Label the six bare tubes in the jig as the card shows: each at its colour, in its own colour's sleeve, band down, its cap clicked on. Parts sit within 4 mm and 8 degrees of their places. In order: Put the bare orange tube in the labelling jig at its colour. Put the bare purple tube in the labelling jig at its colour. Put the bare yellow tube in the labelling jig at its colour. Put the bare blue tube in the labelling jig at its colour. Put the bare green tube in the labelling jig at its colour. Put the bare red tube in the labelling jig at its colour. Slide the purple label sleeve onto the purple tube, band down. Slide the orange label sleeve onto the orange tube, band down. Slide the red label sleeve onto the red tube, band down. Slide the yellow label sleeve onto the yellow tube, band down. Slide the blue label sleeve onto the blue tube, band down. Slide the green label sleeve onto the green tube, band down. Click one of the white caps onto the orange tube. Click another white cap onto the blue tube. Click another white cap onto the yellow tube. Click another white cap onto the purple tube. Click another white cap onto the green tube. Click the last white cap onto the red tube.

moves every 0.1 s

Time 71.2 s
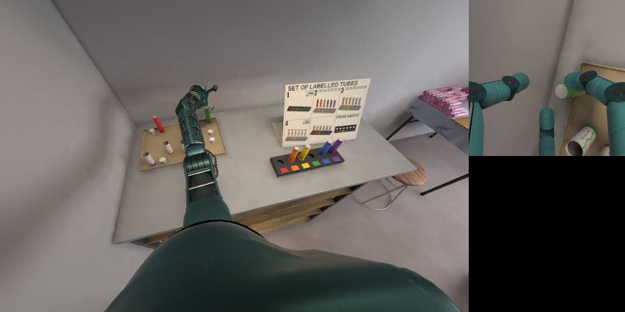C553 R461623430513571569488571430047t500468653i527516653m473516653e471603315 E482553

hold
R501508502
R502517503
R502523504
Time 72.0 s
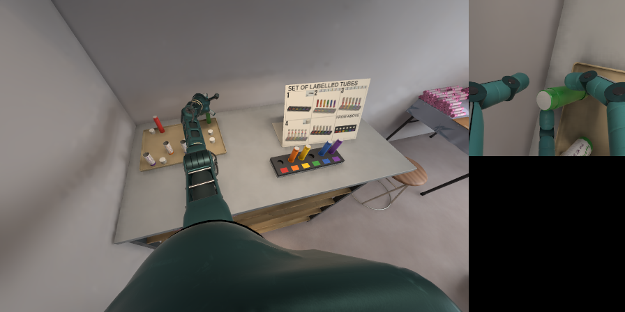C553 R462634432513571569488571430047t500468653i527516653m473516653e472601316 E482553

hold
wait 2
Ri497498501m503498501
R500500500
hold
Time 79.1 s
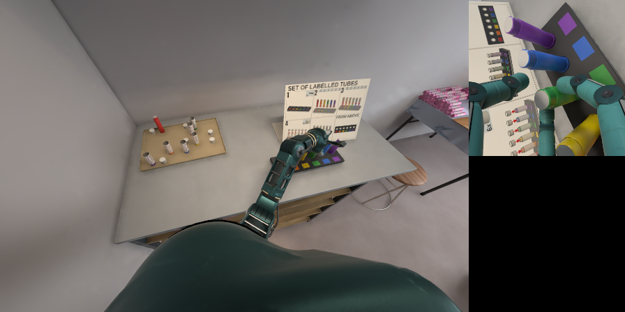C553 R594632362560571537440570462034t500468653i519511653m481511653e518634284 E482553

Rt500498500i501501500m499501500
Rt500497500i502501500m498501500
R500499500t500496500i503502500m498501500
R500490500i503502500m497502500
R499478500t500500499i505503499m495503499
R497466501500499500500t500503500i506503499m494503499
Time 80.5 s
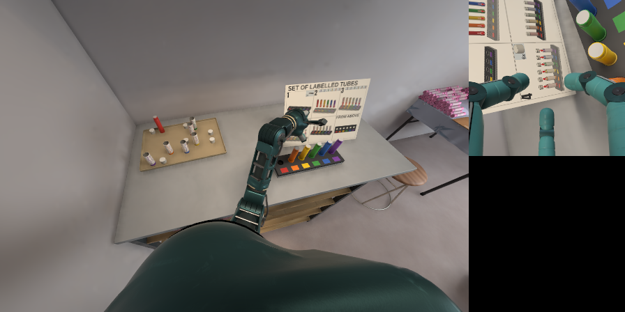C553 R563613370551570550450572451046t500469652i527516652m473516652e510633289 E482553

R445500513500489500500
R445499513501489500500
R445499513501489500500
R445499513501489500500
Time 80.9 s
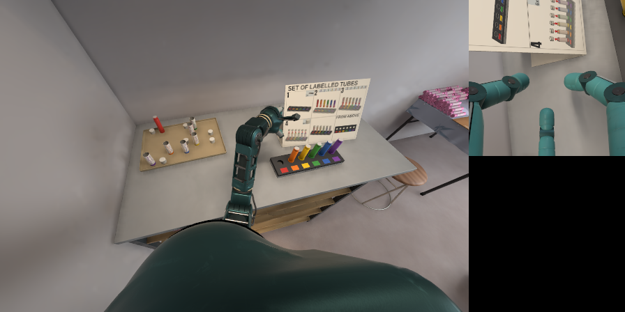C553 R540613376543569558459572444046t500469652i527516652m473516652e501635289 E482553

R445499513500489500500
R445499513500489500500
R445499513501489500500
R445499513501489500500
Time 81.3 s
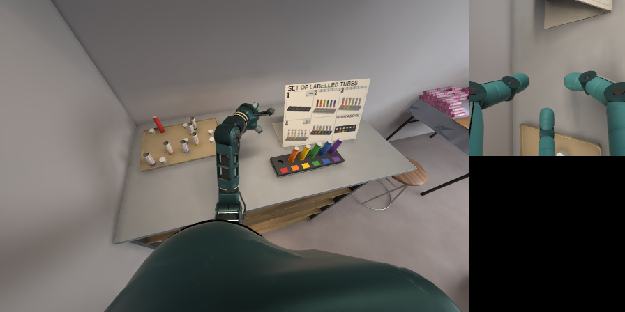C553 R517612381534568564468573439046t500469652i527516652m473516652e493634289 E482553

R445499513501490500500
R445499513501489500500
R446499513501489500500
R446499513500489500500
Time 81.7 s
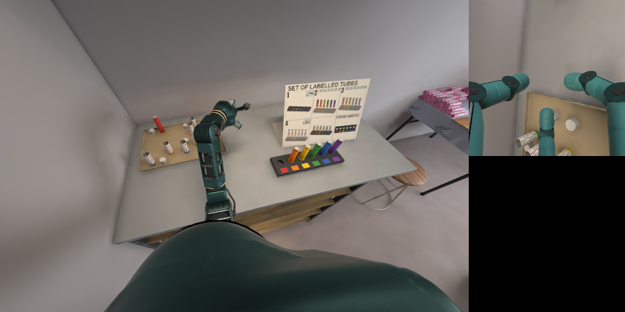C553 R494612387525567570478574436046t500469652i527516652m473516652e485633290 E482553

R445499513500489500500
R445499513501489501500
R445499513501489501500
R445499513501489500500
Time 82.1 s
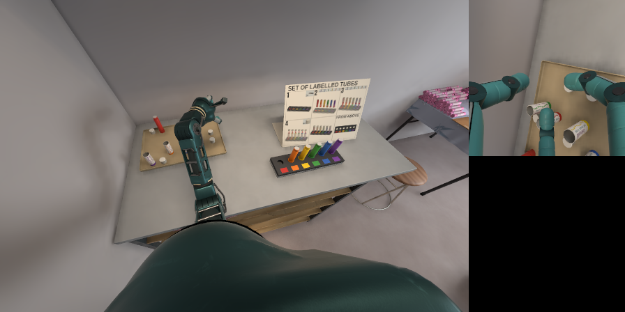C553 R471612393514567573488574434046t500469652i527516652m473516652e477630293 E482553

R445499513501489500500
R445499513501489501500
R445499513501489501500
R446499513501489500500
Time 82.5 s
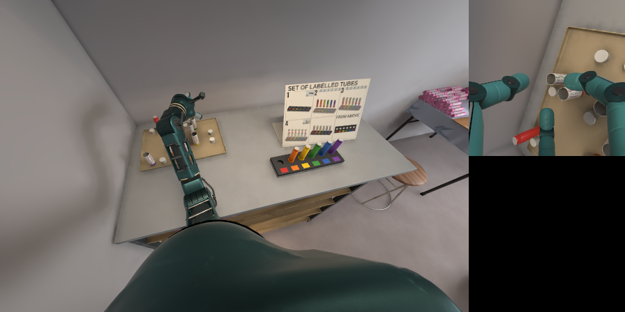C553 R447611399502566575498575434046t500469652i527516652m473516652e469625296 E482553

R446499513501489500500
R445499513501489501500
R445499513501489501500
R445499513501489500500
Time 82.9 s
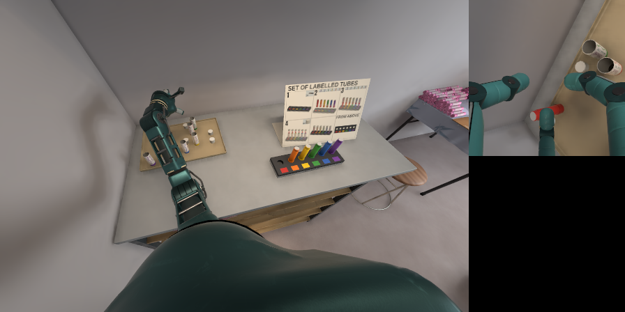C553 R424611405491566575508575435046t500469652i527516652m473516652e461617300 E482553

R446499513501489500500
R449502512501490501500
R453507511501490501500
R465519509500492501500
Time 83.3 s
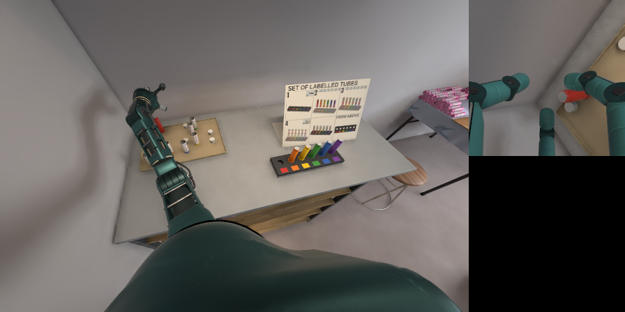C553 R403612410480565573517576437046t500469652i527516652m473516652e453606304 E482553

R479528506500495501500
R492527503
R498519501501499500500
R500510500
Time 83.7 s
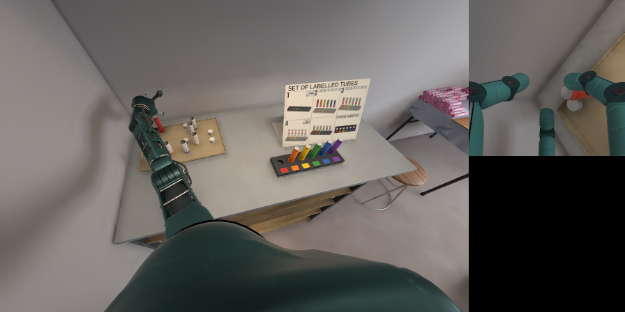C554 R397622411477565573520576438046t500469652i527516652m473516652e451604305 E482553

hold
hold
R501509502
R501518503
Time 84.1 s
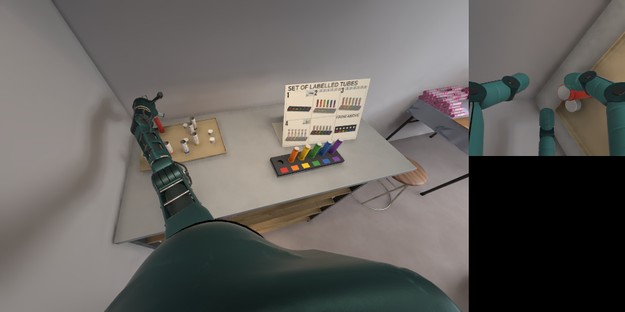C553 R397624412477564573520576439046t500469652i527516652m473516652e451604305 E482553

R501523503
R500522503
R500518501
R499512500
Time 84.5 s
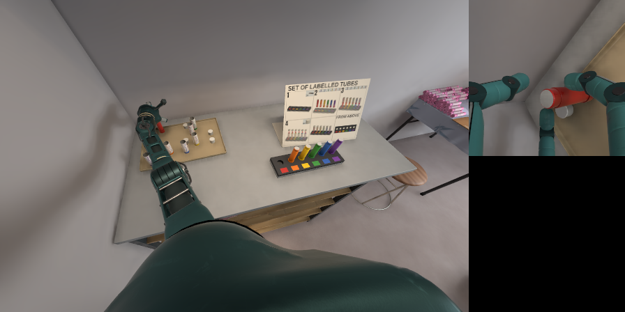C553 R397633413477564573520576439046t500469652i527516652m473516652e451602306 E482553

hold
R500502500
R500500500
hold
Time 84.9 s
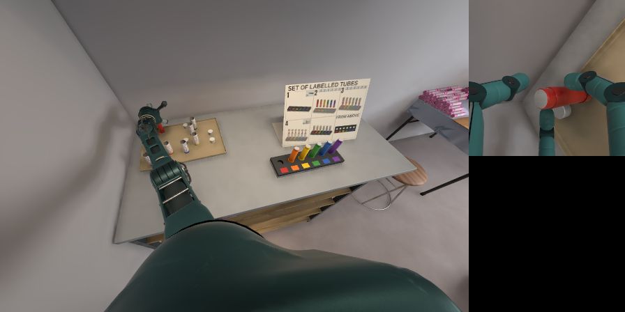C553 R397634413477564573520576439046t500469652i527516652m473516652e451602306 E482553

Ri497498501m503498501
hold
hold
Ri496498500m504498500
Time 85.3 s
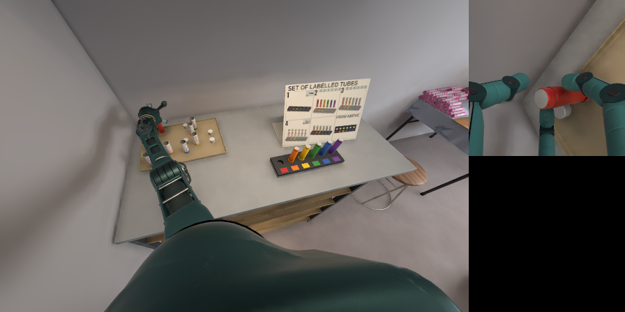C553 R397634413477564573520576439042t500469652i524514653m475514653e451602306 E482553

Ri496497500m504498500
Ri495497500m504497500
Ri495497499m505497499
hold
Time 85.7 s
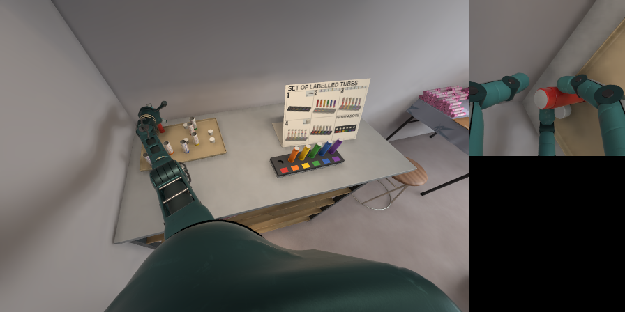C553 R397634413477564573520576439035t500469652i519511653m480512653e451602306 E482553

Rm504498499
Ri496498499m505497499
Ri494497498
Ri493496497m506497498
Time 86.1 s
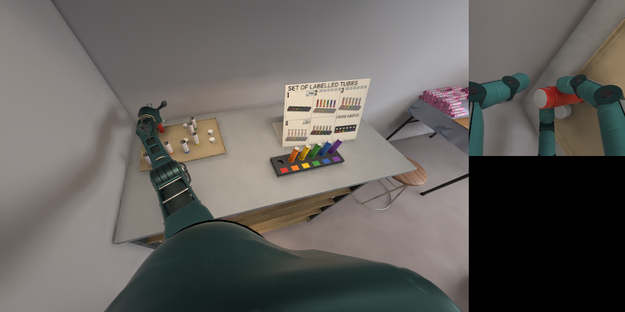C553 R397634413477564573520576439033t500469652i518511653m481511654e451602306 E482553

Rm507496497
R501498500i493496497
R501490500
R502480500
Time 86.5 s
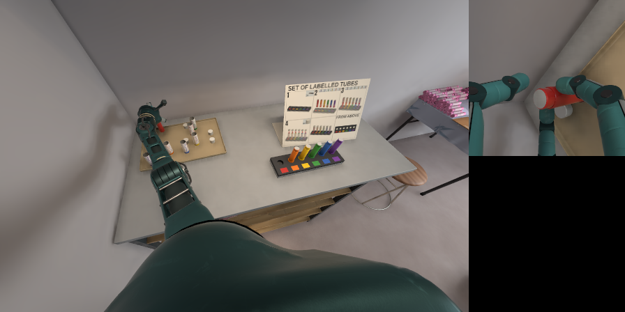C554 R397632413477564573520576439033t500469652i518510653m481511653e451603306 E482553

R504469499500502500500
R508462497500503500500
R517460493500505500500
R529462489500507500500
